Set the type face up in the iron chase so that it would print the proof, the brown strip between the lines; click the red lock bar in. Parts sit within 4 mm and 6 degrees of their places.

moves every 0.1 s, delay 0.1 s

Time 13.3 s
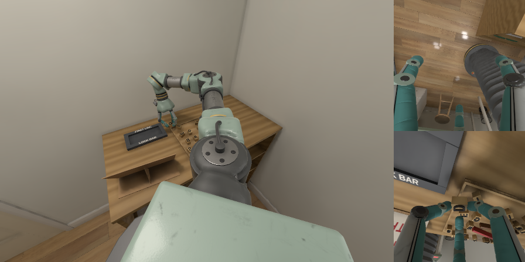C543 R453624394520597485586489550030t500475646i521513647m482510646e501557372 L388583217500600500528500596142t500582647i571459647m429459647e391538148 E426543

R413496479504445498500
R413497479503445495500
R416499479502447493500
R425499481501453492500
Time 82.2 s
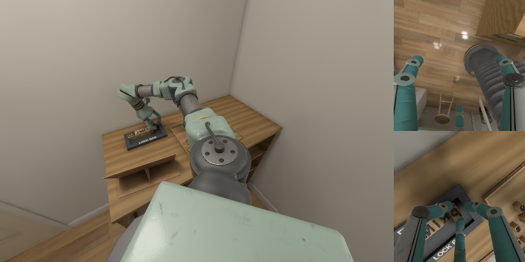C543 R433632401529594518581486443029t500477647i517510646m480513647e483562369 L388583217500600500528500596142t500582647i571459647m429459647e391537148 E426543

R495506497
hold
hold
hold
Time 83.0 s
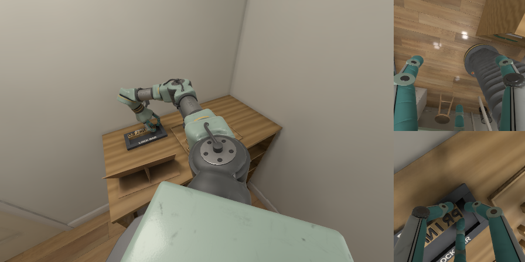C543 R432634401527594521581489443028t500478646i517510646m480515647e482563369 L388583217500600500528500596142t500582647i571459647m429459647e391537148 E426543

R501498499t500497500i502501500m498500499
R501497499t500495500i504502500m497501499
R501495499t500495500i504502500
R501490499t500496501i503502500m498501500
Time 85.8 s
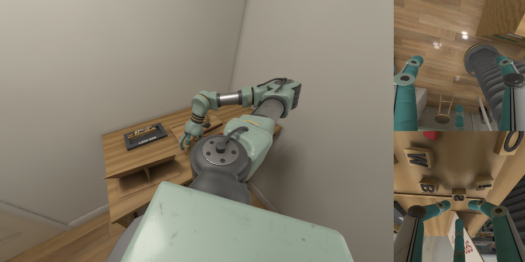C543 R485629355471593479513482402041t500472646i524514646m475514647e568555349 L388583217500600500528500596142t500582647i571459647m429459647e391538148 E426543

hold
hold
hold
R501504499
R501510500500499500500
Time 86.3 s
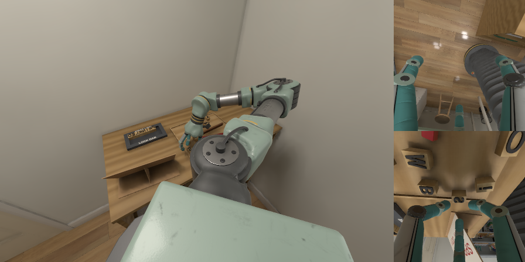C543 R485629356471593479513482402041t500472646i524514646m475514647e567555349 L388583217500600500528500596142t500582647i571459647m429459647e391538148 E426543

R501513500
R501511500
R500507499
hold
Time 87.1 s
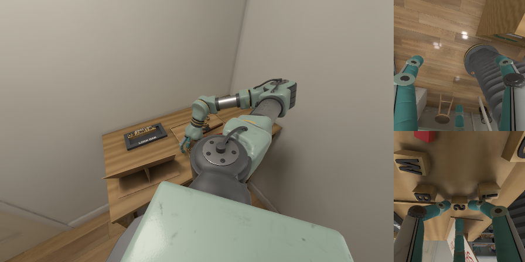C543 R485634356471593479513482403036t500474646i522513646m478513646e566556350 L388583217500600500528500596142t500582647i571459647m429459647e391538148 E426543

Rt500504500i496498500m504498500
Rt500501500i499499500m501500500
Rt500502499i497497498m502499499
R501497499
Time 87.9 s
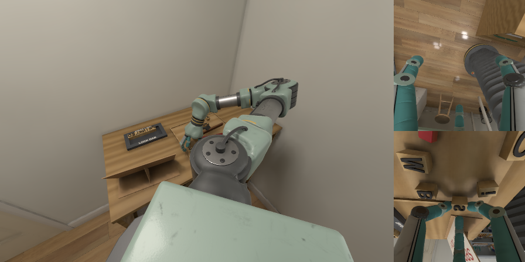C543 R485631356471593479513482403029t500476647i520513646m483510645e567555349 L388583217500600500528500596142t500582647i571459647m429459647e391538148 E426543

R501481499
R501488499
hold
hold
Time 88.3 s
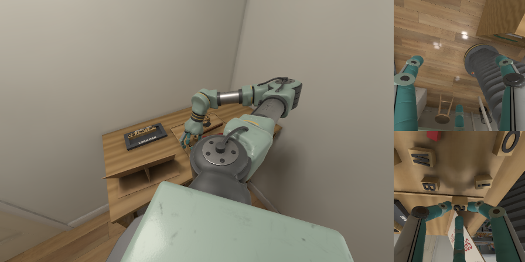C543 R485626356471593479513482402029t500476647i520513646m483510645e568555348 L388583217500600500528500596142t500582647i571459647m429459647e391537148 E426543

hold
R496498502502494500500
R492496506506486500500
R485495514510474500500i498495499
R479494520514463500500
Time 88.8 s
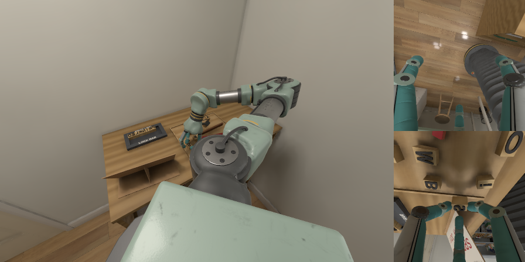C543 R484626357473594480521485403029t500476647i520513646m483510645e565554351 L388583217500600500528500596142t500582647i571459647m429459647e390537148 E426543

R473494526517453499500
R469494528518445498500e450498532
R466495531518441497500
R465495531517438496500
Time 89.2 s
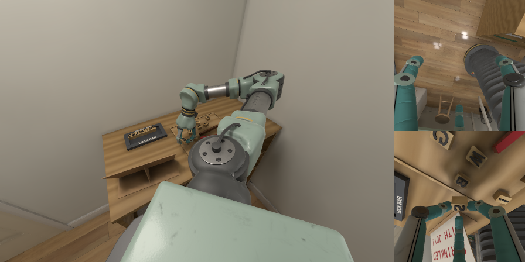C543 R476624366483597485566500425030t500476647i521512647m483510645e551552360 L388583217500600500528500596142t500582647i571459647m429459647e391537148 E426543

R465495532515437494500
R465496531513436493500
R465496531510436492500
R465497532508436490500
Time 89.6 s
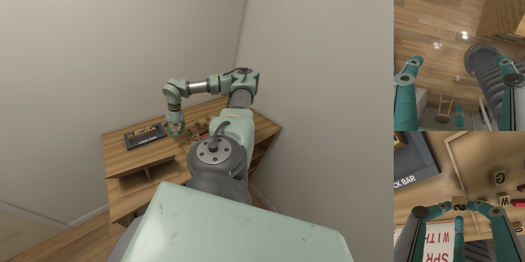C543 R465624376497600494599502483030t500476647i521512647m483510645e534554368 L388583217500600500528500596142t500582647i571459647m429459647e391538148 E426543

R465498532505436489500
R465499532504436487500
R466499531501436486500
R466499531500437485500e437509504
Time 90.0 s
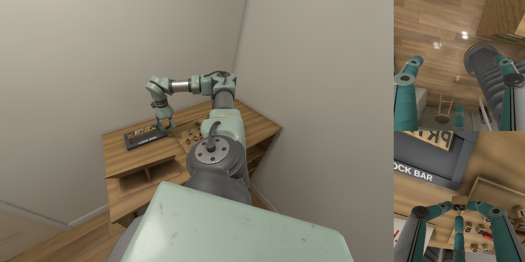C543 R455624387510599503586490549030t500476647i521512647m483510645e516559372 L388583217500600500528500596142t500582647i571459647m429459647e391538148 E426543

R466499530497438484500
R467499530496440483500
R470499527495446483500i496497499
R475500524495454485500
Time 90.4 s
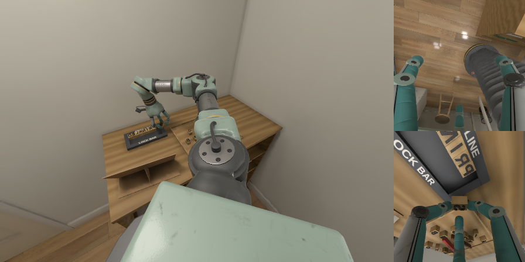C543 R445624397523597510536482592030t500476647i521512647m483510645e497560372 L388583217500600500528500596142t500582647i571459647m429459647e391537148 E426543

R482501517496466489500
R489502511497477493500
R495503505499487496500
R498504502
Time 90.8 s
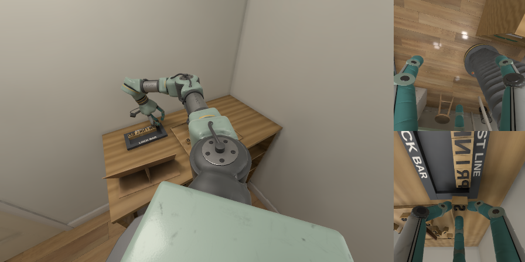C543 R439625403530594515498484599029t500476647i520513647m483510645e488559370 L388583217500600500528500596142t500582647i571459647m429459647e391537148 E426543

R500504500
R500504499
hold
R501502498
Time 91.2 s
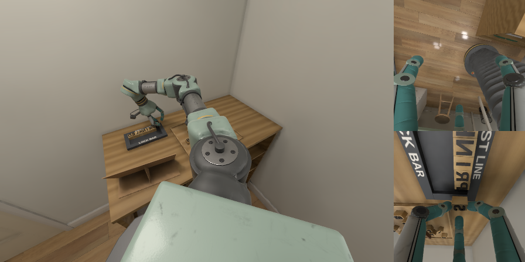C543 R439626404531594517495484599029t500476647i520513647m483510645e486560370 L388583217500600500528500596142t500582647i571459647m429459647e391537148 E426543

hold
hold
hold
Ri498495499
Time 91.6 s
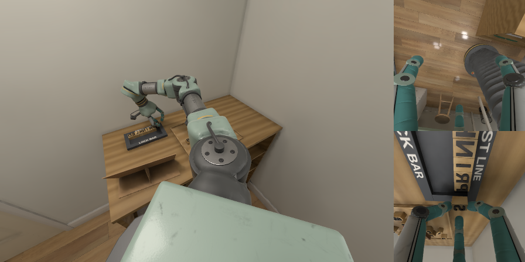C543 R439627404531594517495484599029t500476647i520513647m483510645e487561370 L388583217500600500528500596142t500582647i571459647m429459647e391537148 E426543

hold
hold
R499499498
R498500497502500500500
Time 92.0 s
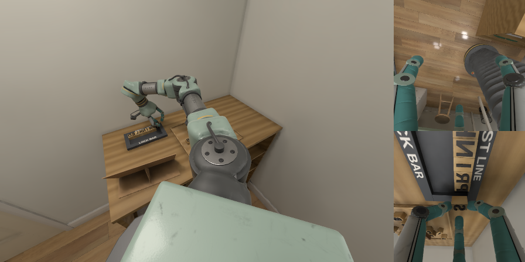C543 R439627404531594517495484599030t500476647i521512647m483510645e487561370 L388583217500600500528500596142t500582647i571459647m429459647e391537148 E426543

R497505497
R498509497
R497509497
R496506496501500501500
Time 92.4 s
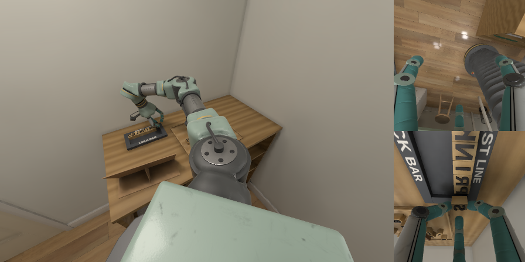C543 R438629403531593518495483598030t500476647i521512647m483510645e486562370 L388583217500600500528500596142t500582647i571459647m429459647e391537148 E426543

R497504495504500503500
R500505494507500504500
R502506496507500504500
R502507499505500503500
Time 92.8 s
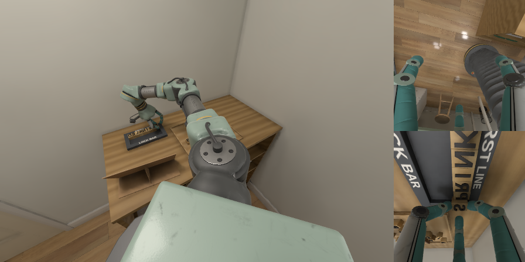C543 R437632402528593522495478597029t500476647i521513647m483510645e488563370 L388583217500600500528500596142t500582647i571459647m429459647e391537148 E426543

hold
R501503500
hold
R501500499
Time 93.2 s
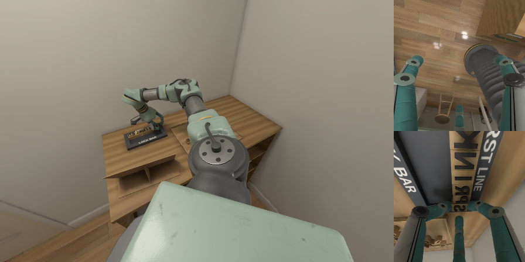C543 R437634403527593525496475597029t500476647i521513647m483510645e488564370 L388583217500600500528500596142t500582647i571459647m429459647e391537148 E426543

hold
hold
R501499499t500503499i498497499
Rt500501500i499499500
R500498499t500499500i501500500m499500500
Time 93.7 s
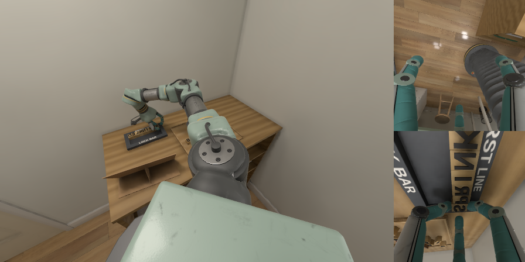C543 R437634403526593525496475597029t500476647i520513647m483510645e488564370 L388583217500600500528500596142t500582647i571459647m429459647e391537148 E426543

R500497499t500498500i502501500m498501500
R500496499t500497500i504502500m496502500
R500495499t500497500i504502500m496502500
R501490499i503501500m496502500
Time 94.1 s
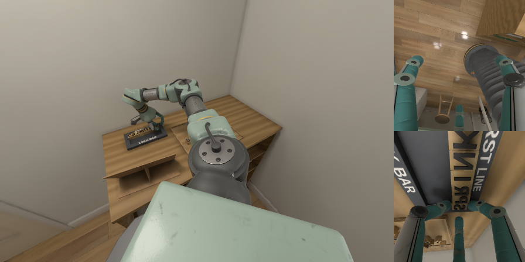C543 R437633403527593525496475597036t500472647i524515647m480511645e488564370 L388583217500600500528500596142t500582647i571459647m429459647e391537148 E426543

R502485499m497502501
R504480499500501501500i500499500m497502501
R508479499501504502500t500505499i496497499m502500501
R520481499501510504500t500504499m503499500
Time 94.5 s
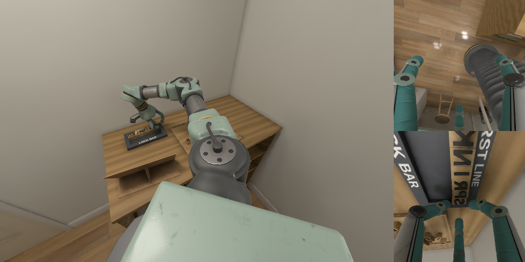C543 R437629403526593525497475597039t500472647i524514647m477513646e490561371 L388583217500600500528500596142t500582647i571459647m429459647e391537148 E426543

R535485499502516507500t500504500i497498500m502499501
R553490500502524510500t500502499i497498499m502499499
R567492500502531513500t500503499i497498499m503498499
R578494500501537514500t500500501i500500501m501500500
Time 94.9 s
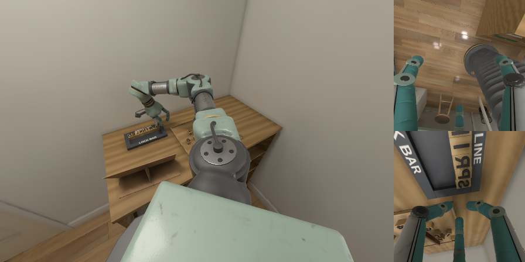C543 R451625403522595522520474594030t500477646i520512646m480511646e506560372 L388583217500600500528500596142t500582647i571459647m429459647e391537148 E426543

R584494500501540515500t500499501i501500501m499501501
R587494500500542515500
R588495500499543514500
R588496500498544513500e578486474
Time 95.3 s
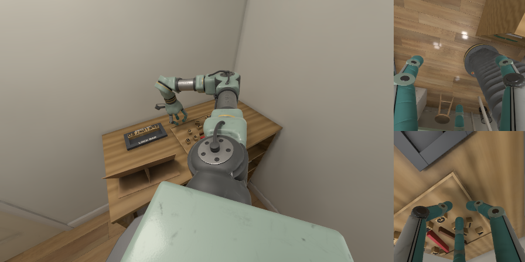C543 R477624403514598514562480576032t500476647i521512647m479512647e533555368 L388583217500600500528500596142t500582647i571459647m429459647e391537148 E426543

R588497499497544512500e574491469
R587499500497544511500e568497466
R584500499496542510500e560499465
R576501499496538509500e550504468
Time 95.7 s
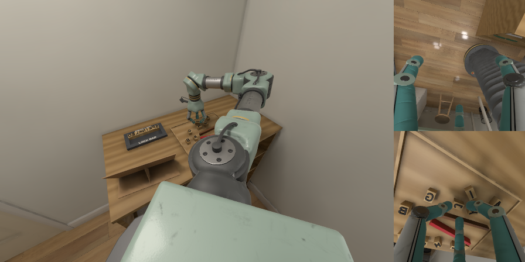C543 R503624403506600506592492539032t500476647i521512647m479512647e555553358 L388583217500600500528500596142t500582647i571459647m429459647e391537148 E426543

R565501499496532507500
R548502499497524505500
R532505499497516503500
R517508499
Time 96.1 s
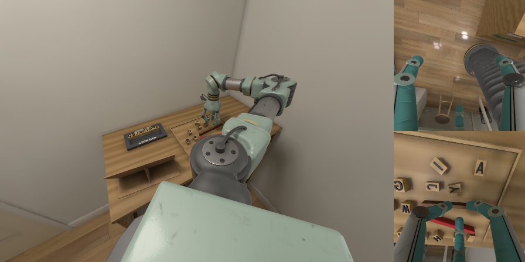C543 R520626403501600501600499510032t500476647i521512647m479512647e566555350 L388584217500600500528500596142t500582647i571459647m429459647e390538148 E426543

R508509499
R504509499
R502508499
R501506499
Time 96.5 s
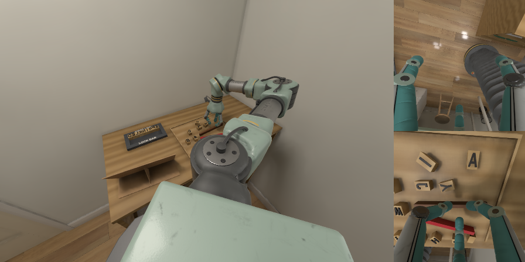C543 R522629403500600500600500506032t500476647i521512647m479512647e566556350 L388584217500600500528500596142t500582647i571459647m429459647e390538148 E426543

R501504499
hold
R500500499
hold
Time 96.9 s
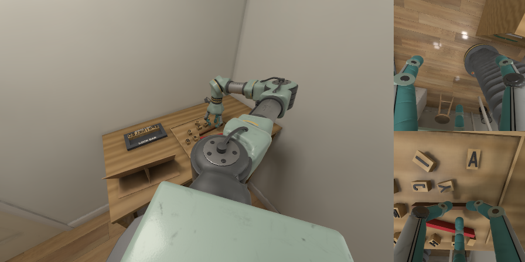C543 R522631403500600500600500506032t500476647i521512647m479512647e566556350 L388584217500600500528500596142t500582647i571459647m429459647e390538148 E426543

hold
hold
R500507497501501500500
R499514495
R500516495
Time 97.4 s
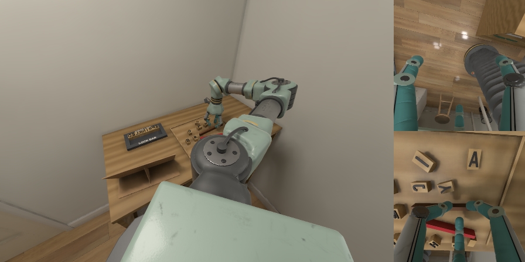C543 R522633403500600500600500506032t500476647i521512647m479512647e566557350 L388584217500600500528500596142t500582647i571459647m429459647e390538148 E426543

R500513497
R500507498
Re498506502
hold
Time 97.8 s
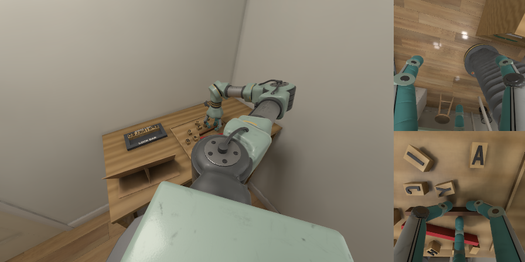C543 R522636402500600500600500506032t500476647i521512647m479512647e566558350 L388583217500600500528500596142t500582647i571459647m429459647e390538148 E426543

Rt500505500i496498500m504498500
Rt500512500i490494500m510494500
Rt500504499i495497498m505497498
Rt500502500i497499500m502498500
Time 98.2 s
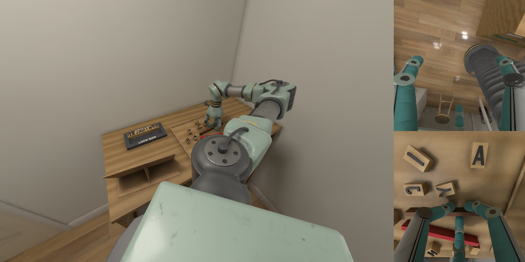C543 R522635402500600500600500506017t500484647i514508647m486509647e566558350 L388582217500600500528500596142t500582647i571459647m429459647e391537148 E426543

Rt500502499i498499499m501499499
Rt500506498i494497498m506497498
Rm507496497
hold
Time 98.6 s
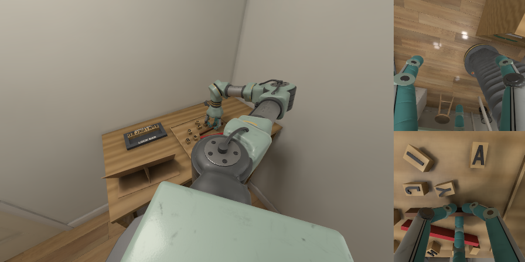C543 R522635402500600500600500506012t500486645i512506645m486508646e566558350 L388582217500600500528500596142t500582647i571459647m429459647e391537148 E426543

R501497499i497500499
R501491499
R501484499
R500478498
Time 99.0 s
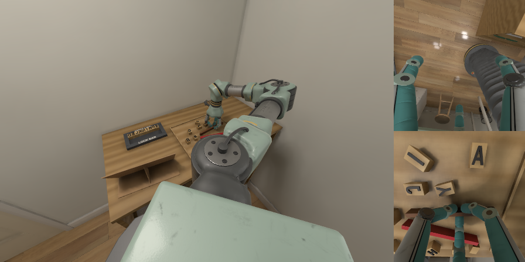C543 R522633402500600500600500506012t500487645i512505645m487508646e566557350 L388582217500600500528500596142t500582647i571459647m429459647e391537148 E426543

R500476499i497501499
R501481499
R501488499
hold
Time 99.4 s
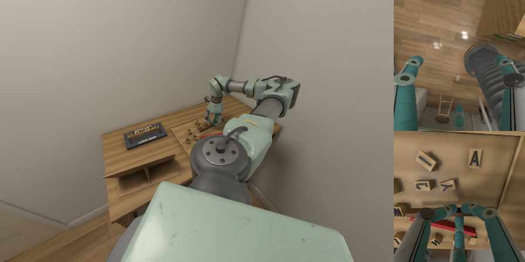C543 R522628402500600501600500506012t500487645i511506645m487508646e567554349 L388582217500600500528500596142t500582647i571459647m429459647e391537148 E426543

hold
hold
R491497497
R480496495500501500500i497502499m505495497
R461494493499501500500e481503516
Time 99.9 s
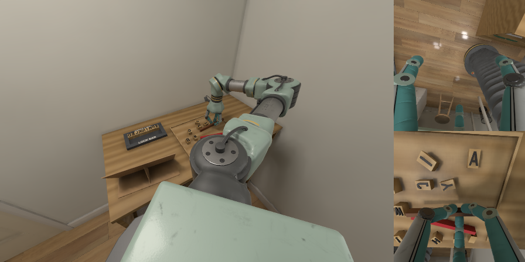C543 R521627402500600501600500505012t500487645i511506645m487508646e566554350 L388582217500600500528500596142t500582647i571459647m429459647e390537148 E426543

R445493491e471504523
R430493489499502500500i497499499m505497498e461505528
R420493487e451504532
R415494485499502499500e443504532
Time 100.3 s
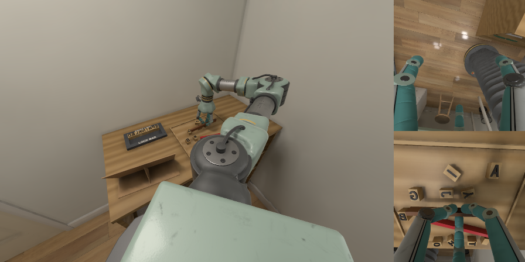C543 R504626400500600499600500504012t500487645i511506645m486508646e556556358 L388583217500600500528500596142t500582647i571459647m429459647e390537148 E426543

R412494485499502499500
R412495484499503499500
R411496484
R412497484499503500500
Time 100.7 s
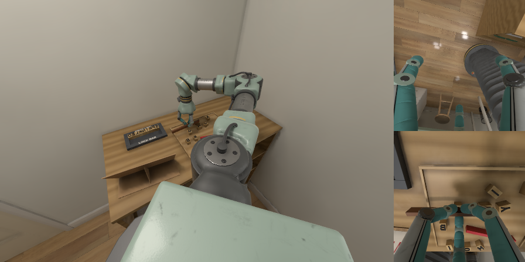C543 R476625396502600498600498501011t500487645i511505645m486508646e536556367 L388583217500600500528500596142t500582647i571459647m429459647e391537148 E426543

R412498484m506497497
R413499485499502500500
R415500485500502500500
R424501486500502500500e422501501 Le499501501
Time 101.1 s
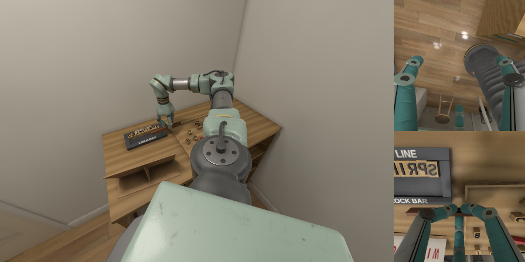C543 R449625392502600497600498499011t500487645i511505645m486508646e511557372 L388583217500600500528500596142t500582647i571459647m429459647e391537148 E426543

R435501487500502500500
R453501490
R469502494500501500500
R484503496
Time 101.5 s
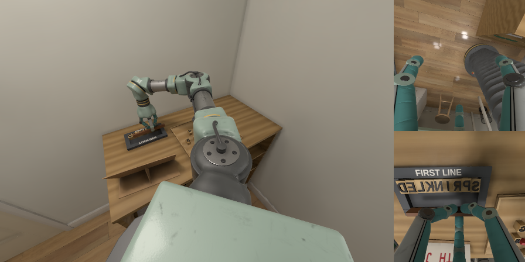C543 R429626388503600496600497497011t500487645i511505645m486508646e495558371 L388584217500600500528500596142t500582647i571459647m429459647e391538148 E426543

R493504498
R498504498i497501499m505497498
R500504499
hold
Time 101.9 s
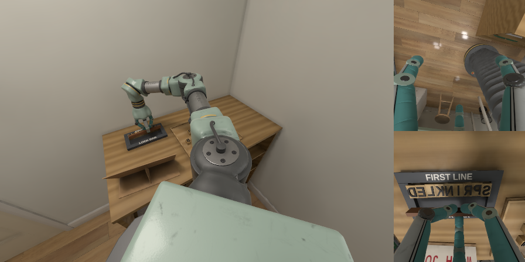C543 R426628388503600496600497497011t500487645i511505645m486508646e492559371 L388583217500600500528500596142t500582647i571459647m429459647e391538148 E426543

R501501499
R501500499m506496497
hold
hold
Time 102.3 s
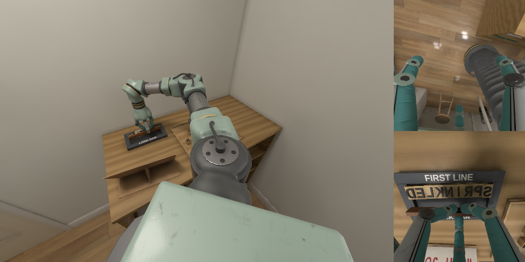C543 R426629388503600496600497497011t500487645i511505645m486508646e492559371 L388583217500600500528500596142t500582647i571459647m429459647e391538148 E426543

hold
R500502498499499497500
R499506498499499495500
R499510498499499495500
R499511498
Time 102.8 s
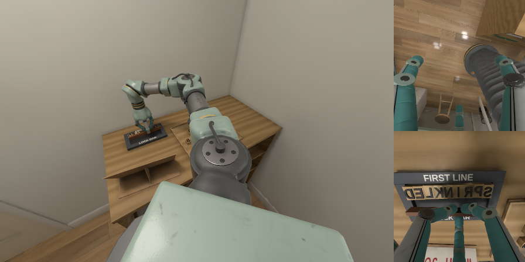C543 R426631388506600495600494497011t500487645i511505645m486508646e489560370 L388583217500600500528500596142t500582647i571459647m429459647e391538148 E426543

R499508498500500498500
hold
R499501497
R499500497
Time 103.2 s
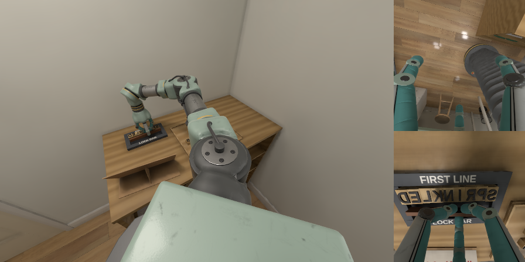C543 R425634388508600495600492498011t500487645i511505645m486508646e487561370 L388583217500600500528500596142t500582647i571459647m429459647e391538148 E426543

R499502498499500502500
R500504499498500503500
R502505500498500504500
R502505499498500505500
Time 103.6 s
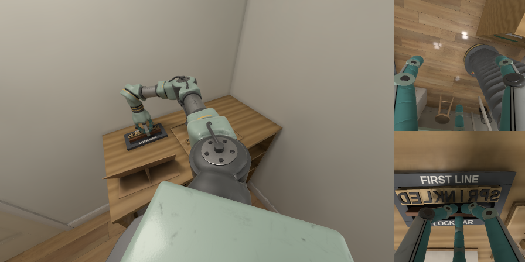C543 R425635388507600494600493498011t500487645i511505645m486508646e488562370 L388583217500600500528500596142t500582647i571459647m429459647e391538148 E426543

R502504499
hold
R501500499i498499499m506497497
R501500499
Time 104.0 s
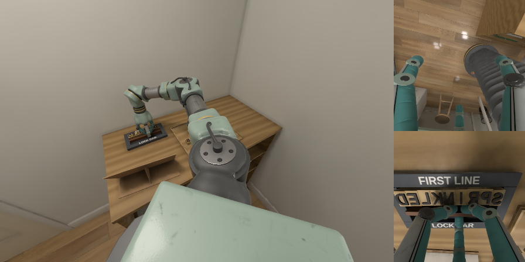C543 R425636388503600493600497498011t500487645i510506645m486508646e489562370 L388583217500600500528500596142t500582647i571459647m429459647e391538148 E426543

hold
hold
Rt500501500i499500500m505498498
Rt500498501i502502501m502499499
Rt500495501i505503502m499501500
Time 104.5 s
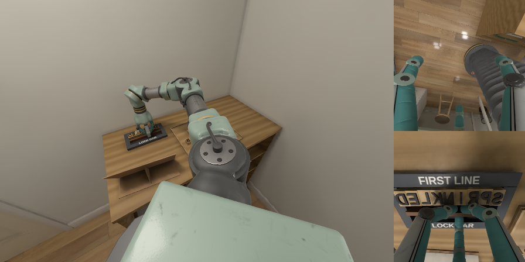C543 R425636388503600493600497498011t500487645i510505645m486508646e489562371 L388583217500600500528500596142t500582647i571459647m429459647e391538148 E426543

Rt500494501i506504502m498502500
Rt500495501i507504502
Rt500498500i507504502m499501500
R501496500t500499500i507503502
